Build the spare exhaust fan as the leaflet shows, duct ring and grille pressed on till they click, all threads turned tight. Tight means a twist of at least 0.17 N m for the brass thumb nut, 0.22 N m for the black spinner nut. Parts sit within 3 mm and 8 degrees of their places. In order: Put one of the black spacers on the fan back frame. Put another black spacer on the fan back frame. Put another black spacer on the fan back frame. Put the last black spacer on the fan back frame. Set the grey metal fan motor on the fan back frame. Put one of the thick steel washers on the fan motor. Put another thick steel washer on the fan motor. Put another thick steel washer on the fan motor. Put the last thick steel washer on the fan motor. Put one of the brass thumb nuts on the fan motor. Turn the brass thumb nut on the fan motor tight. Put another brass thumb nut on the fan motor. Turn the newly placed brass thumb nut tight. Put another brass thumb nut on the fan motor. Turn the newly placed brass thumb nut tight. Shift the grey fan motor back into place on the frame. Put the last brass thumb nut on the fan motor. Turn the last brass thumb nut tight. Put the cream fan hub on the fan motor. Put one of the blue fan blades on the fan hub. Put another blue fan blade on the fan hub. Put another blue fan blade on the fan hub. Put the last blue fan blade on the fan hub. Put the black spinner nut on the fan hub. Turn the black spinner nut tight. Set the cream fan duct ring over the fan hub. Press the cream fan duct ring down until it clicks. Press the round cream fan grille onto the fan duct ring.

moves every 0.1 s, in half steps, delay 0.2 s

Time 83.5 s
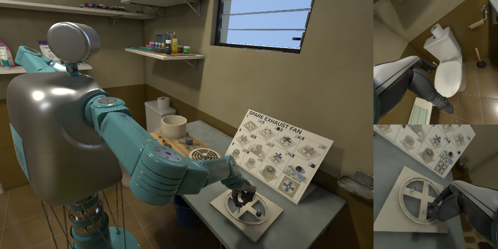C525 R560640382500600500596500527004t517533624i516560625m507545563e492560326 L369616558500600500472500404095t515512623i521394624m504394625e301534512

R500506500
hold
hold
hold
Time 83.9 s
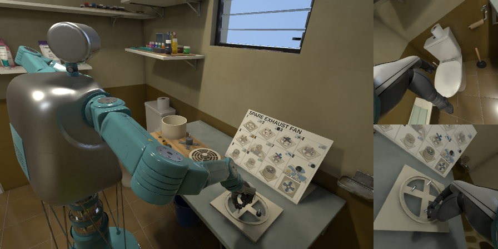C525 R560641382500600500596500527004t517533624i516560625m507545563e493561327 L369616558500600500472500404095t515512623i521394624m504394625e301534512

R500506500t501517494i502483494
R500514500t501518493i502482493
R500526500t501519493i503481493
R500532500
R500528500
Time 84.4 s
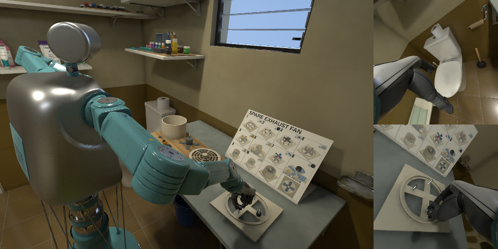C525 R560643382500600500596500527003t517534624i516560625m507545563e494561327 L369616558500600500472500404095t515512623i521394624m504394625e301534512

R500518500t501514496i502486495
R501510498t501505499i501495499
R500506500t500499500i500501500
Ri500501500
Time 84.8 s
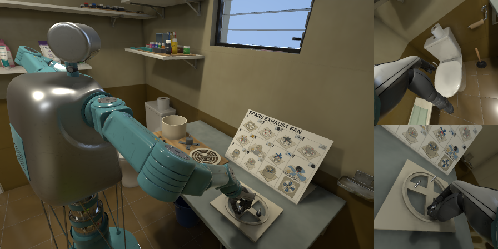C525 R560648382500600500596500527003t516534624i516560625m507545563e496561329 L369616558500600500472500404095t515512623i521394624m504394625e301534512

R500500500t500499500i500502500
R500494500t500498500i499503500
R500484500t500497500i499503500
R500470500
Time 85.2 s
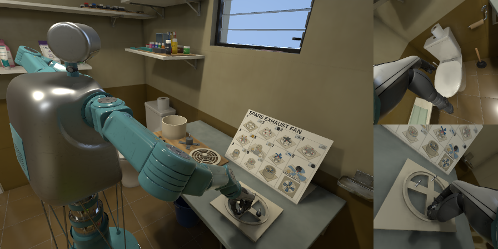C525 R560649382500600500596500527007t516532624i516561626m507545563e496561329 L369616558500600500472500404095t515512623i521394624m504394625e301534512

R500460500m500500502e479500486
R500464500t499499500i500501500m500499507
R500476500m500499505
R500488500m500498505
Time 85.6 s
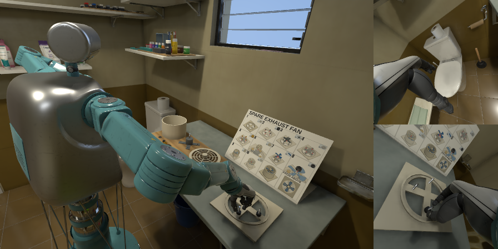C525 R560643382500600500596500527011t516529624i515564626m507545563e494561327 L369617558500600500472500404095t515512623i521394624m504394625e301534512

Rm500498504
hold
Rm500500502
Rm500501502
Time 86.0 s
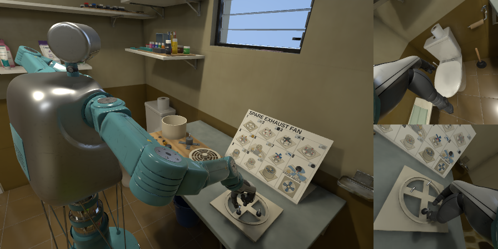C525 R560640382500600500596500527010t515528624i515565626m507542570e492561326 L369616558500600500472500404095t515512623i521394624m504394625e301534512

Rt500499500i500502500
Rt500490502i500512502m499501513
Rt500476502i504526502m498514536
Rt500467500i507533499m498539548
Rt500470497i506525497m498556537
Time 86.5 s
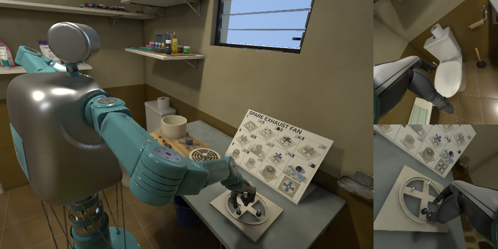C525 R560640382500600500596500527020t515523626i515573627m506542580e492561326 L369616558500600500472500404095t515512623i521394624m504394625e301534512

Ri505515497m502548517
Rm502529502
Rt500497499m502513499
hold
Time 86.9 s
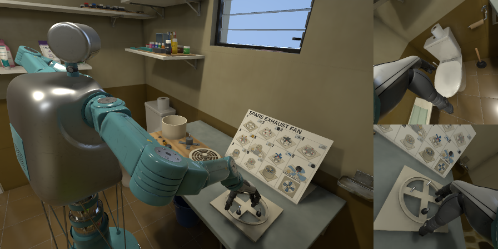C525 R560640382500600500596500527096t515490624i522604625m505598626e492561326 L369616558500600500472500404095t515512623i521394624m504394625e301534512

Rm500502500
Rt500499500
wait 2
R511500513t500510501i501495500m500494500
R523498529502502501500t500514501i501489500m500488500
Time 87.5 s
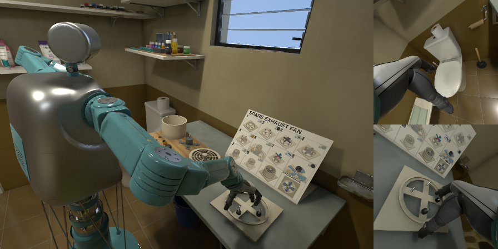C525 R560640382500600500596500527096t515487623i523604625m506607625e492561326 L369616558500600500472500404095t515512623i521394624m504394625e301534512

R537492547502504501500t500513501m500488500
R535484561500504500500t500509501i500494499m500488500
R495484579i500493499m500488500
R450490594500502500500t500503498i500488500m500488500
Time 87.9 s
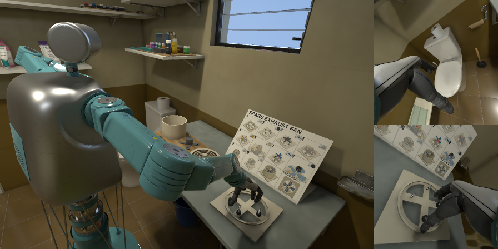C525 R564640387500600501597500525080t515499626i524593626m506596625e497561330 L369616558500600500472500404095t515512623i521394624m504394625e301534512

R425494602t500507499i500489500m500488500
R420494605500502500500t500510500i500488500m500488500
R422496605t500511500i500488500m500488500
R422498605500502500500t500511500i500488500m500489500e553496580
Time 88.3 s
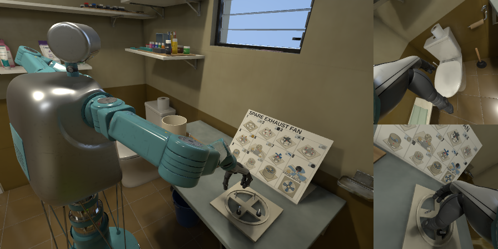C525 R557637406500600501597500524060t515506624i524582625m506581625e505560338 L369616558500600500472500404095t515512623i521394624m504394625e301534512

R420498605t500510500i500494500m500495500e553494595
R422496605500502500500t500510500i500496500m500497500
R420500605t500502500i500497500m500498500
R420500607t501507499i499494499m500494499
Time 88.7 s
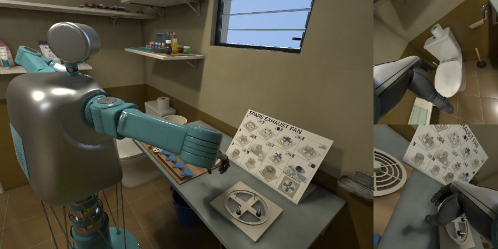C525 R541636428501600501597499523034t515519625i524569626m506568625e516559354 L369616558500600500472500404095t515512623i521394624m504394625e301534512

R420500605t500503500i500499500m500499500e522504634
R422500605500502500500t500507498i500498499m500498499e508508639
R422500605t499500500i500503500m500502500e497508636
R420502605499502502500t500499500e483514634
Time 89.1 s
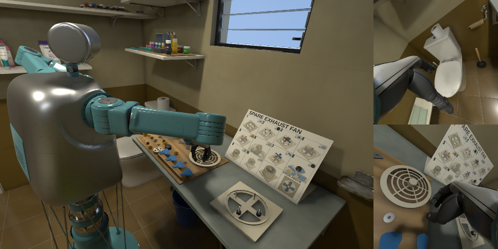C525 R524636450500600500598500522023t515526624i523564625m506564625e523560381 L369616558500600500472500404095t515512623i521394624m504394625e301534512

R420502605m500502501e469516630
R420500607e459518624
R420502605e448518619
R422504605500502500500e439518612
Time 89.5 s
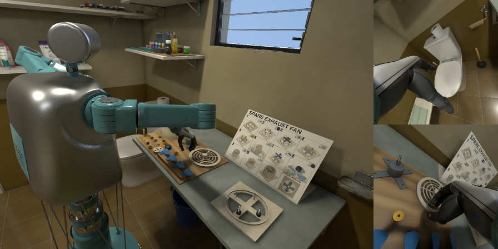C525 R507636472500600500598500520024t515527624i523567625m506566625e519563409 L369616558500600500472500404095t515512623i521394624m504394625e301534512

R422504605e428518605
R420504605e421518595
R424502600502500499500e413516586
R430504591e412516574
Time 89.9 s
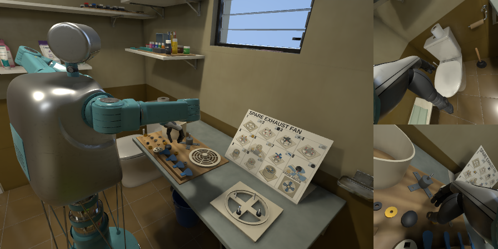C525 R490637495500600499598500519025t515527624i523567625m506567625e506567434 L369617558500600500472500404095t515512623i521394624m504394625e301534512

R451506568e433520548
R470510542502500501500e458528524
R489506518e481520507
hold
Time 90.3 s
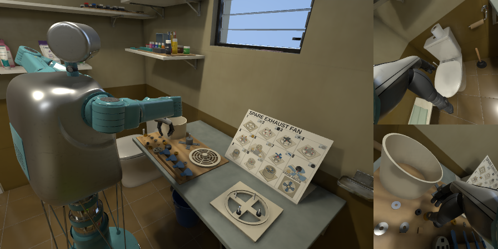C525 R476638513500600500598500519025t515527624i523567625m506567625e489571449 L369617558500600500472500404095t515512623i521394624m504394625e301534512

R502500501
hold
hold
hold
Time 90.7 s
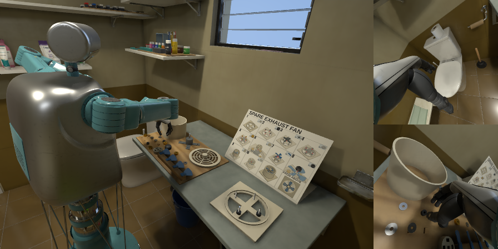C525 R474639515500600500598500518025t515527624i523567625m506567625e486573450 L369616558500600500472500404095t515512623i521394624m504394625e301534512

R501514498e499518498
R501528498e495534495
R501538498e492544492
R501540498t500502500i500498500m500497500e488544491
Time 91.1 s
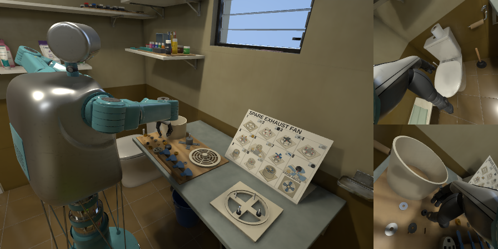C525 R474641515500600500598500519025t515527624i523567625m506567625e486574449 L369617558500600500472500404095t515512623i521394624m504394625e301534512

R499538498t500504500i500496500m500495500e488538493
R498532499m500495499e489528495
R500518500t500504500i500496500m500495499e494516498
Rt500503500i500496500m500495500
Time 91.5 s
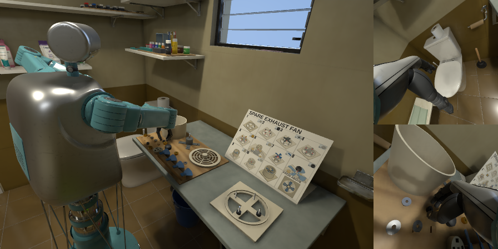C525 R474648515500600500598500518020t515529624i523564625m506563625e484583448 L369616558500600500472500404095t515512623i521394624m504394625e301533512

Rt500503500i500496500
Rt500503500i500496500m500496500
Rt500499500i501500500m500495500
Rt500502499i500499499m500499499
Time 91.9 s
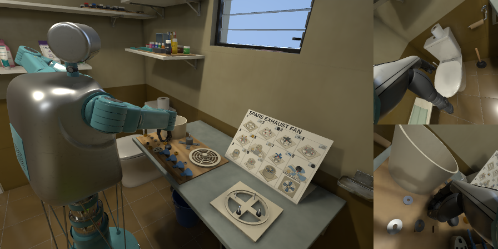C525 R474650515500600500598500519012t515532624i524560625m506558625e484585447 L369616558500600500472500404095t515512623i521394624m504394625e301534512

Rt500508498i499497499m500498498
R500492500
R500476500t501508498
R511462489500504500500i499496499m500496499
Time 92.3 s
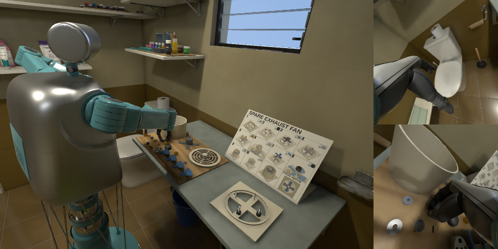C525 R474650515500600500598500519010t515533624i524560625m506557625e484585447 L369616558500600500472500404095t515512623i521394624m504394625e301534512

R532454467500508500500t501508498i499495499
R555458440500512500500i499495498
R574472418500518500500t500509497i499494498m500495498e578488440
R583484406498520499500t501511497e577490427
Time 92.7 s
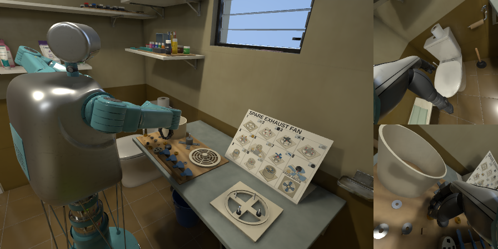C525 R479642510500600501599500515010t515534624i523560626m506557625e489582445 L369617558500600500472500404095t515512623i521394624m504394625e301534512

R587490405498520499500t501512496i499494498m499495497e571492420
R587492405498522501500e564492414
R588494403498522501500e557492410
R588494403498522499500t501511497m500495498e552490406
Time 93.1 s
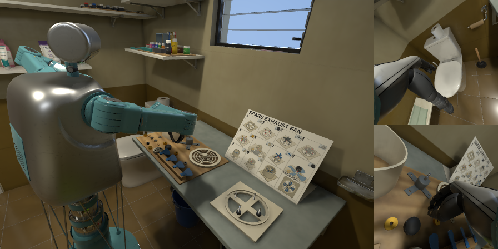C525 R496638491500600501600500501009t515534624i523559625m506557625e505580430 L369616558500600500472500404095t515512623i521394624m504394625e301533512

R588496403500522500500e544488404
R587496405500520500500e536486404
R587498405498520499500e528482404
R586500403498520499500e519482406
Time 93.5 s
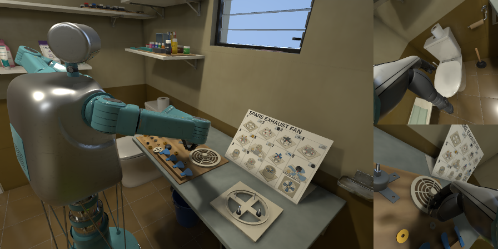C525 R515637471500600501599500485009t515534624i523559625m506557625e516578411 L369617558500600500472500404095t515512623i521394624m504394625e301534512

R586500403498522499500e513482406
R587500405500522500500e507482411
R587502405500522500500e502480416
R587502405500520500500
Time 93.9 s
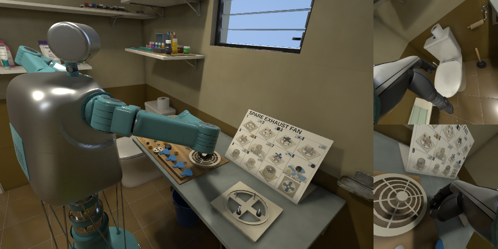C525 R533637451500600500595500470009t515534624i523559625m506557625e521574390 L369616558500600500472500404095t515512623i521394624m504394625e301533512

R586502403498520499500
R588502403498522499500
R587504405501522498500
R587506405501520498500
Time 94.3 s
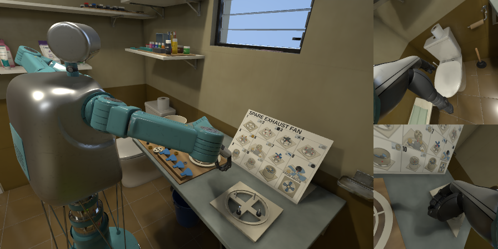C525 R552637431500600500590500456009t515534624i523559625m506557625e520571373 L369616558500600500472500404095t515512623i521394624m504394625e301533512

R585506405500520500500
R579504413500518500500e494486476
R565504426501516498500
R550502445499512498500
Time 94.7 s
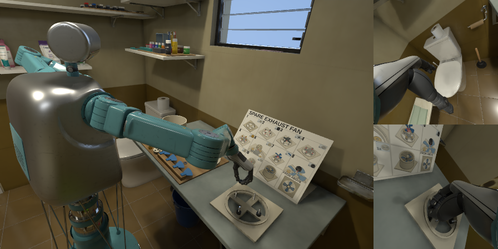C525 R570638411499600500582500443009t515534624i523559625m506557625e518569363 L369616558500600500472500404095t515512623i521394624m504394625e301534512

R530502465498508499500
R517502482
R509502490501502498500
R505500495
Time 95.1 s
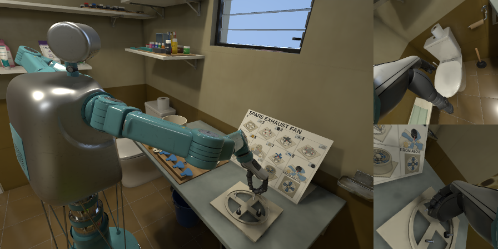C525 R580639401500600500577500437009t515534624i523559625m506557625e518567362 L369616558500600500472500404095t515512623i521394624m504394625e301534512

hold
hold
hold
R498506501
R496510501
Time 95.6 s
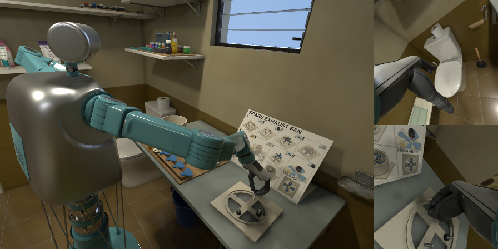C525 R581639400501600500577499436009t515534624i523559625m506557625e518567361 L369616558500600500472500404095t515512623i521394624m504394625e301534512

R496514499t500511497
R498512499
hold
R500502500
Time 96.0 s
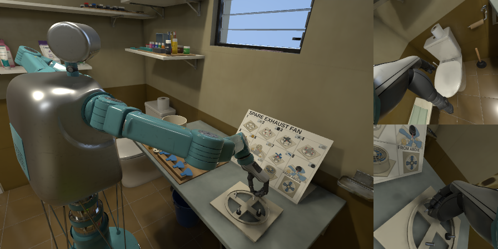C525 R580641400501600500577499436009t515534624i523559625m506557625e518568361 L369616558500600500472500404095t515512623i521394624m504394625e301534512

hold
hold
R500514500t501516494i499491497m500493497
R500528500t501517494
R500534500t502518494i498490497m500491497
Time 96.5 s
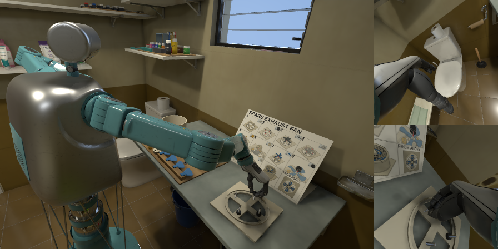C525 R580642400501600500577499436009t515534624i523559625m506557625e518568362 L369616558500600500472500404095t515512623i521394624m504394625e301534512

R500532500t501513496i498492498m499493498
R500522500t501504499i499497499m500498499
Rt500499500i500501500m500501499
R500502500t500499500i500502500
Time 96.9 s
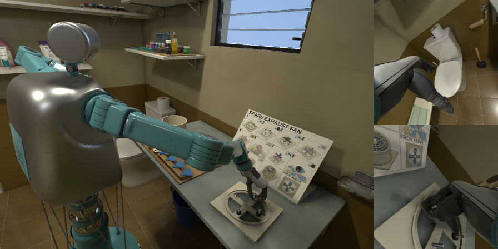C525 R580649400501600500577499436008t514535624i524559626m506557626e518571363 L369616558500600500472500404095t515512623i521394624m504394625e301534512

R500500500t500499500i500502500m500502500
R500484500t500498500i500502500m500503500
R498464499t500499500m500502500
R495440505500498500500t500495500i500505500m500507500
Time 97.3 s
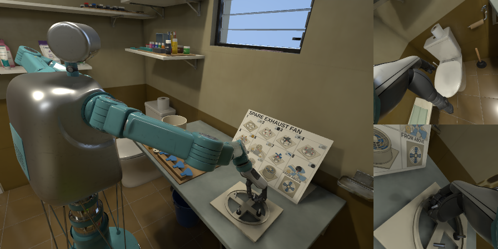C525 R580649400501600500577499436013t514532624i524561626m506559625e518571364 L369616558500600500472500404095t515512623i521394624m504394625e301534512

R484428514499492502500t501496500
R454446540499476502500t501496500
R423472564500460500500
R405488578500452500500
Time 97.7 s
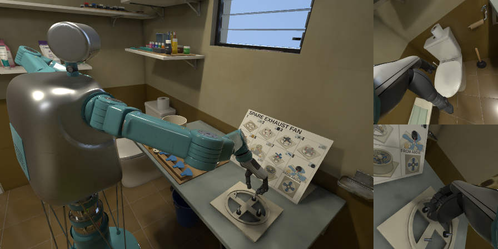C525 R577636402500600500580500440023t515528624i524566626m506566625e517567360 L369616558500600500472500404095t515512623i521394624m504394625e301534512

R401492583499450502500e501492498
R401496585499450502500
R399496585501450502500
R399498583501450502500
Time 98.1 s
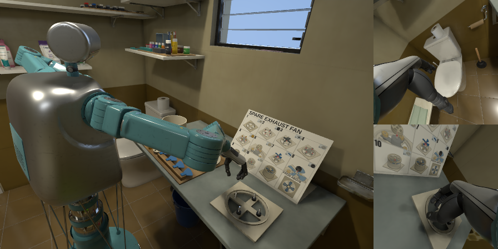C525 R558633418501600500596499471025t515527624i524566626m506567625e516565357 L369617558500600500472500404095t515512623i521394624m504394625e301534512

R399498583500448500500
R401500585500448500500
R401500585499450502500e515512552
R401500583501450502500e514512557
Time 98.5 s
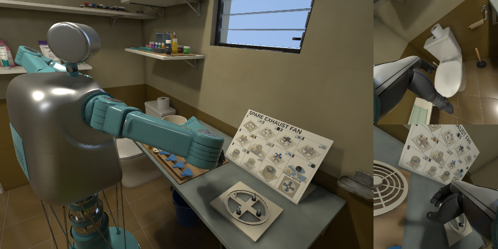C525 R536633436501600500600499508025t515527624i524566626m506567625e518567362 L369616558500600500472500404095t515512623i521394624m504394625e301534512

R399500583502450501500e512516565
R399502583499450502500e510520573
R401502583499450502500e506518580
R401504583500450500500
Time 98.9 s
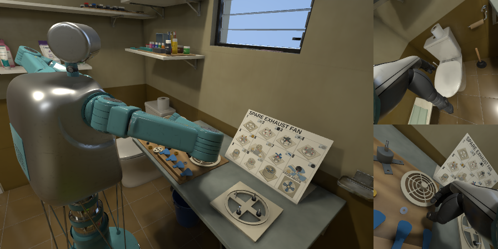C525 R515633453501600500590499543025t515527624i524566626m506567625e521571374 L369616558500600500472500404095t515512623i521394624m504394625e301534512

R399504583502450501500
R399506583501448502500e489516588
R401508583500448500500e485512589
R401508583500450500500e478510591
